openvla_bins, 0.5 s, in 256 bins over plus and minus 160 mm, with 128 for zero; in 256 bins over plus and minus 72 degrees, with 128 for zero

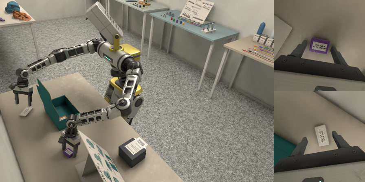R -767 84 1406, -11 96 27, -99 -14 9, 80. L -392 352 1204, -20 90 38, -83 -37 42, 78. Base. Camera 1030, 7 -81 -58

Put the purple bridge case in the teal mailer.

128 128 128 128 128 128 187 128 128 129 128 128 128 154 128 128 128
